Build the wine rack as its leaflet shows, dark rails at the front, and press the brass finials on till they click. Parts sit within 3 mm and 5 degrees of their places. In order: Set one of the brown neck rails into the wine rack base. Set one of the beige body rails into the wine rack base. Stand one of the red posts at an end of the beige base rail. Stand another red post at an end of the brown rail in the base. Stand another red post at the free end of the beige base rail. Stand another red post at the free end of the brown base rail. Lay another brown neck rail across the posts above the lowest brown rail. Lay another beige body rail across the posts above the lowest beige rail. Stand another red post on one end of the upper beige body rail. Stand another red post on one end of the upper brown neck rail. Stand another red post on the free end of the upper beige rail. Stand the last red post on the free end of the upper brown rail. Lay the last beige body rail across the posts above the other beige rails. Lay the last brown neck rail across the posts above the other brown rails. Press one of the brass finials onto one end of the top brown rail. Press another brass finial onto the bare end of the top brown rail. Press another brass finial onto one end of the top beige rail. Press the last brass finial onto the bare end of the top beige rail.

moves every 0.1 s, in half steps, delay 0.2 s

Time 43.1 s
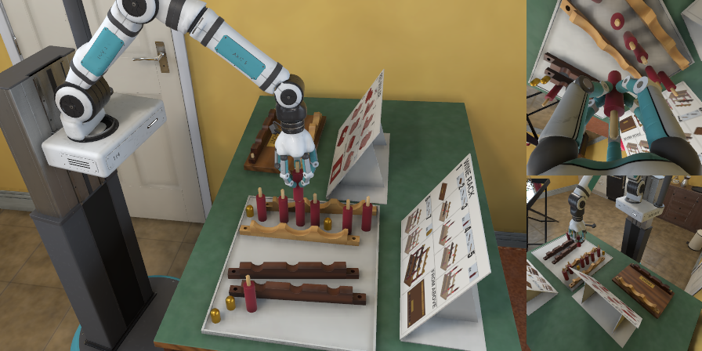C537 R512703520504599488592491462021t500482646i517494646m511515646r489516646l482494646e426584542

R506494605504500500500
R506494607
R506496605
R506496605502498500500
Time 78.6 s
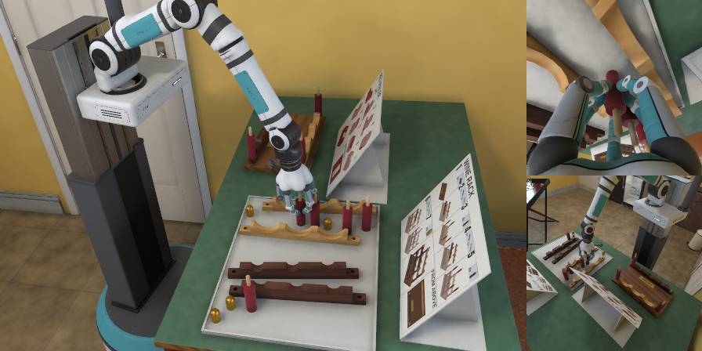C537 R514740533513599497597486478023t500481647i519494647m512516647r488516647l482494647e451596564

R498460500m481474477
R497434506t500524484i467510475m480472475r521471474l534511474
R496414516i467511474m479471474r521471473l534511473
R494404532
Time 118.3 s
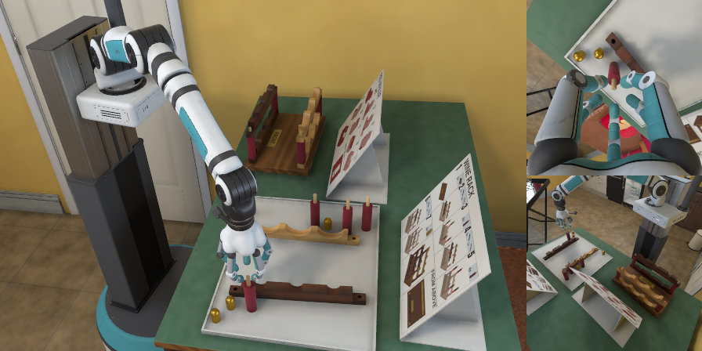C537 R478720454500600500596500474041t500471647i526492646m517523647r483523647l473491647e428610531

hold
hold
hold
R501496506
hold
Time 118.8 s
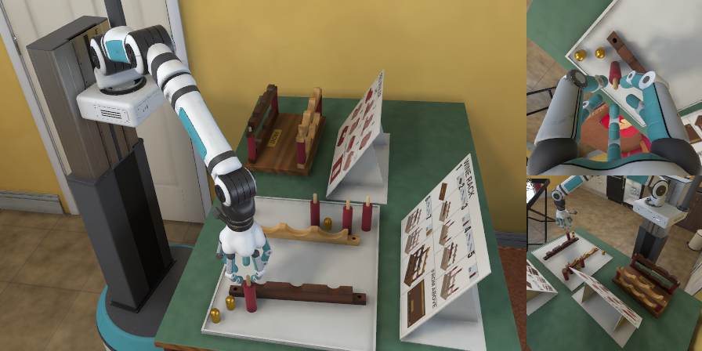C537 R477720454500600500596500474041t500471647i526492646m517523647r483523647l473491647e428611530

hold
hold
R498516504
R499534506
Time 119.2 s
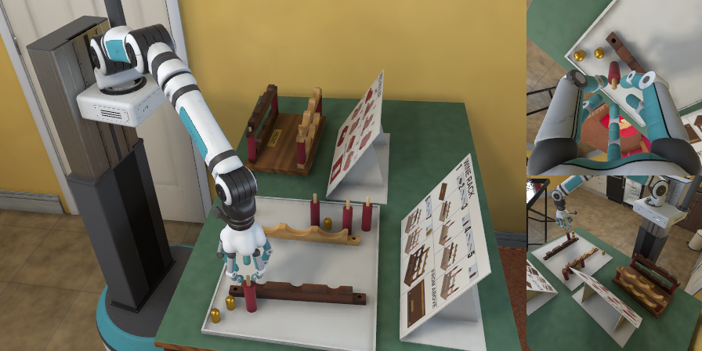C537 R478720455500600500596500474041t500471647i526492646m517523647r483523647l473491647e428610531

R499552506
R500562504
R498560502
R498548502
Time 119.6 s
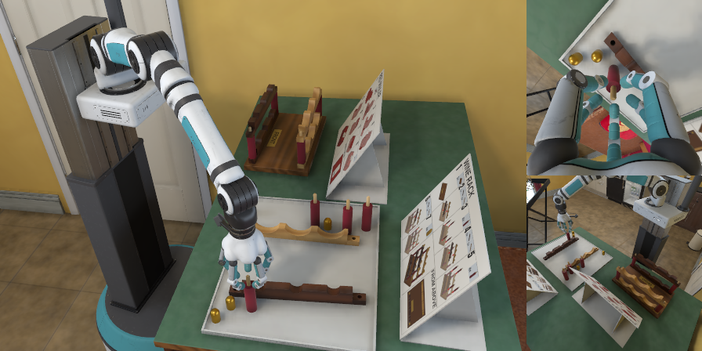C537 R478729455500600500596500474041t500471647i526492646m517523647r483523647l473491647e429614530

R498536502
R498526502
R500514502
R500502502
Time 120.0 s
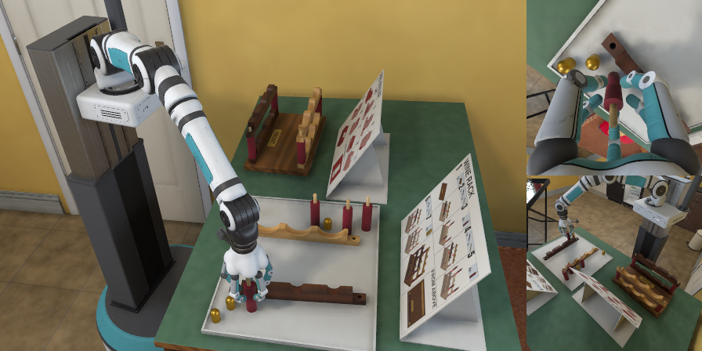C537 R478739455500600500596500474041t500471647i526492646m517523647r483523647l473491647e430622528

hold
hold
Rt500502500i499500500m499498500r501498500l502500500
Rt500505500i495501500m497495500r503495500l505502500
Rt500508500i492502500m495492500r505492500l508503500
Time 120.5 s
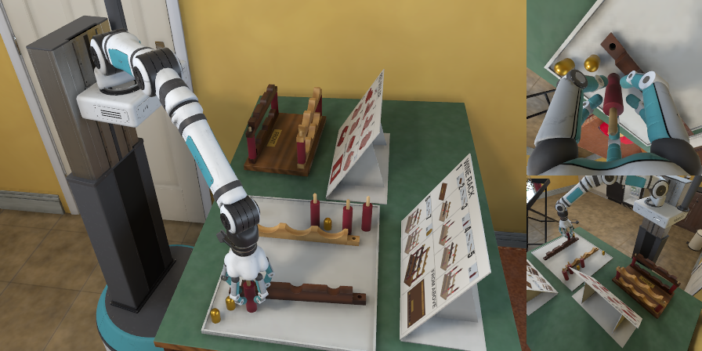C537 R478740455500600500596500474041t500471647i526492646m517523647r483523647l473491647e430624528

Rt500510500i490503500m496495500r504495500l507502500
Rt500505500i495502500m496495500r504495500l505502500
Rt500501499m498498499r502497499
Rt500512493i483505489m489484489r512483488l518506489
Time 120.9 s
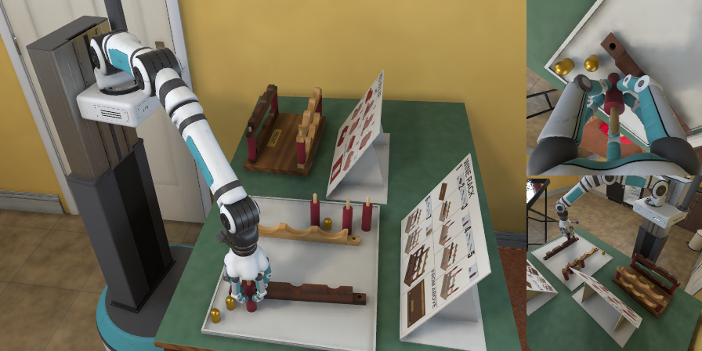C537 R478740455500600500596500474026t500480647i519494647m512517647r487517647l480494647e430624528

Rt500523485i470510477m481473476r520473475l532510476
R498494502t500526482i465511471m478470471r522470470l535511470
R498478504t500526482r522470471l535511471
R499458506t500528481i464512469m477469469r523468469l537512469
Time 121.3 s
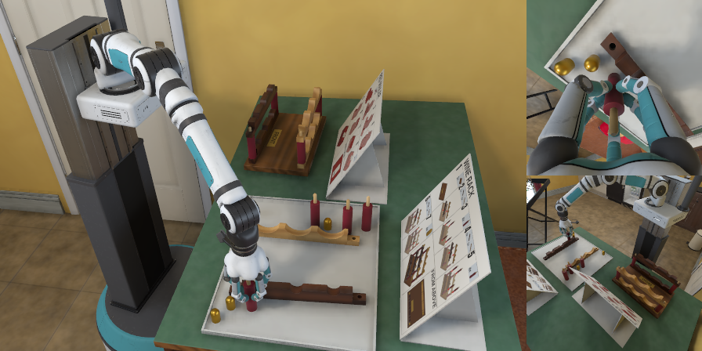C537 R478740455500600500596500474021t500481646i517494646m511515646r489515646l482494646e430624528

R502432514t500529479i462512466m476467466r524467466l538512466
R507414529
R512408550
R516418568
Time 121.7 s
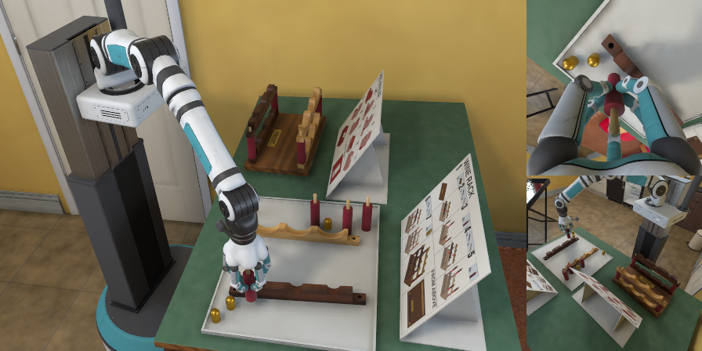C537 R478730457500600500596500473021t500482645i517494645m511515646r489515646l482494646e430617529

R522434585
R525450597
R526464604502498500500
R526472604
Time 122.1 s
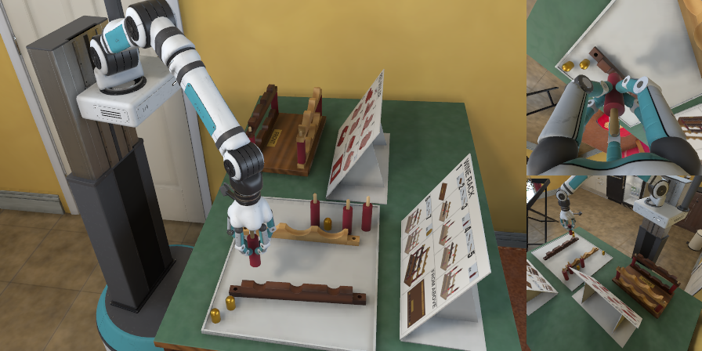C537 R483714472500600499596500474021t500482645i517494645m511515646r489515646l482494646e430597539

R528478606
R528480606
R528482606
R526482606
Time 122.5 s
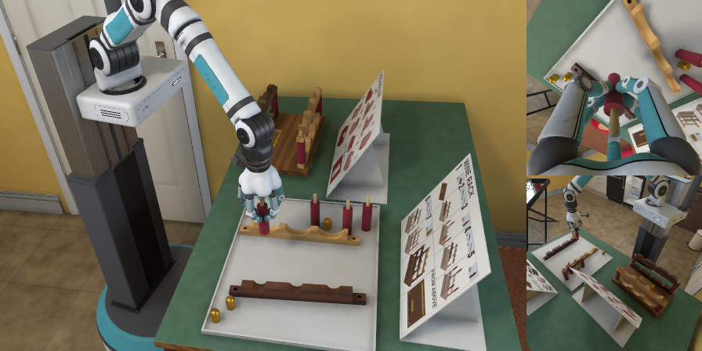C537 R488709492500600500597500474021t500482645i517494645m511515646r489515646l482494646e431585551

R526480606i462514465m475468465r523466465l539512466
R526480606
R528482604
R528482604i462516465m474468465r522465465l539510466
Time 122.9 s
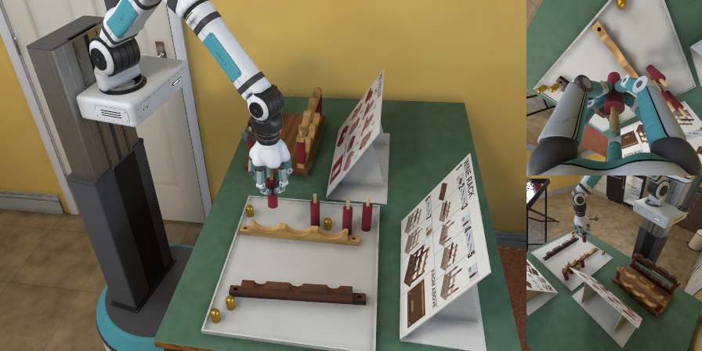C537 R495705518500600500597500474021t500482645i517492645m512514646r490516646l482495645e433577562

R526480606
R526480606
R526482604
R526482604
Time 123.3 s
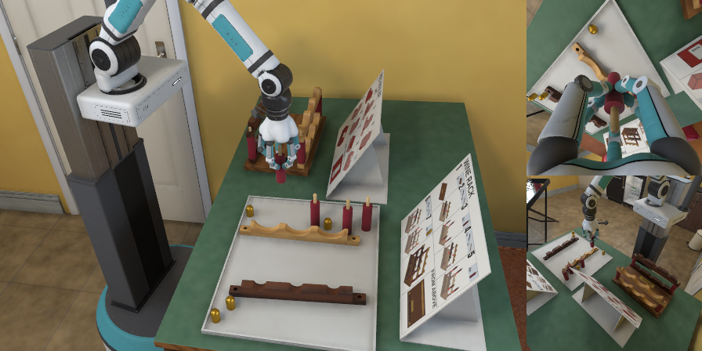C537 R502701540500600500597500474021t500482645i517493645m512514646r490515646l482495645e433571574

R526480604
R526480604
R527482602
R527482602500498500500i463517465m473469465r522465465l539510466
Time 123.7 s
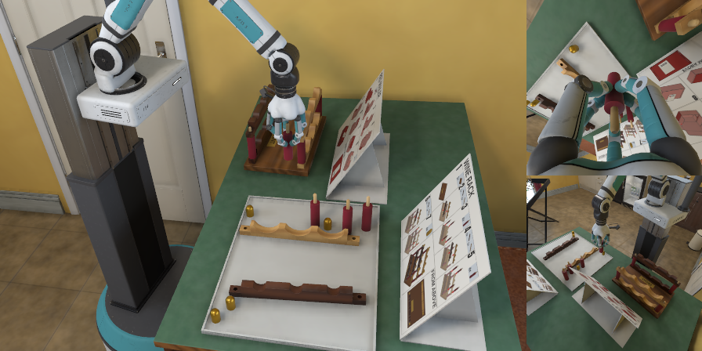C537 R508698563500600500597500474021t500482645i517493645m512514646r490515646l482495645e434568584

R526480604
R526480604
R527480602
R525482601
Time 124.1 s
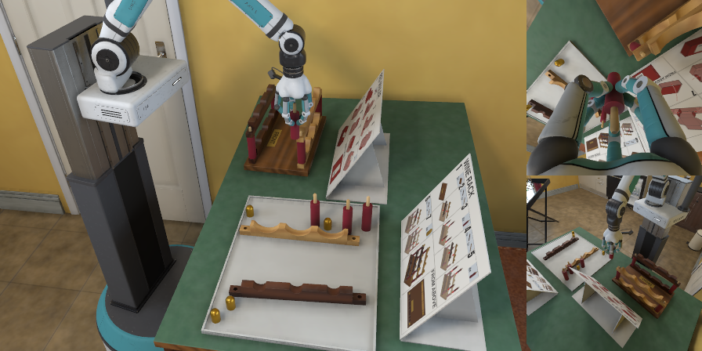C537 R514694586500600499597500475021t500482645i517493645m511514646r489515646l482495645e435568594

R524482603r523464464l540510465
R526480604
R526480604
R526482604
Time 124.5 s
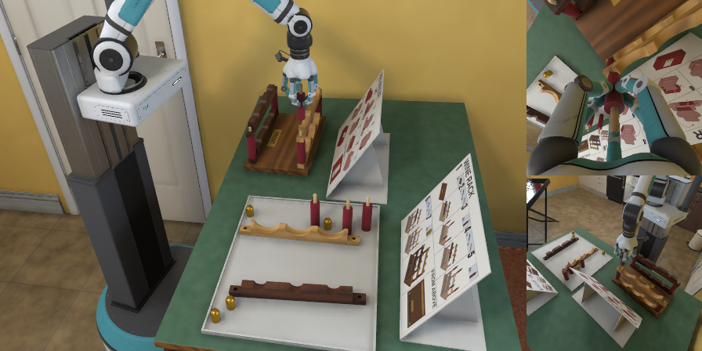C537 R521690609500600499597500475021t500482645i517494645m511515646r489515646l482494645e437569603

R527480602
R527480602
R526480604
R526482604
